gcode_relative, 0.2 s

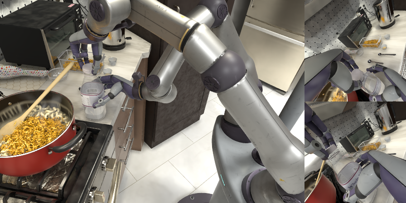R 610 -97 89, 88 32 -35, 34 -94 1, 92, tips 16 -3 137, 27 105 138, 5 106 138, -17 106 134. L 611 -93 204, 6 0 -100, -73 68 -4, 33, tips 15 -26 137, 25 -75 137, 6 -75 138, -11 -27 70. Camera 432 522 579, -3 -77 -64, -100 0 6

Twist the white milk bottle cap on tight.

T1 G91 G1 X1.4 Y1.1 Z-0.1 A0.0 B0.0 C-3.0 S96.0
T1 M100 (thumb) -0.1 -3.1 0.0
T1 M100 (index) 0.3 3.5 0.0
T1 M100 (middle) 0.0 2.8 0.0
T1 M100 (ring) -0.3 2.7 0.0
T2 G91 G1 X0.0 Y0.0 Z0.0 A0.0 B0.0 C0.0 S17.4
